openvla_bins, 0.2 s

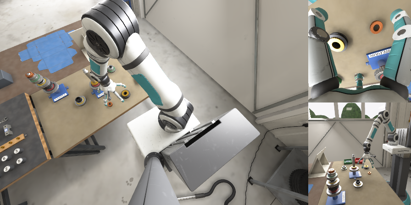R -313 -71 849, -4 35 94, -78 -59 19, 158, tips 0 -104 138, 97 -31 139, 60 82 139, -60 82 139, -97 -31 139. Base. Camera 1644, 0 -38 -92

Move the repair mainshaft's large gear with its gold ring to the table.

98 124 135 128 128 130 255 128 128 128 128 128 128 128 128 128 128 128 128 128 128 128 128 128 128
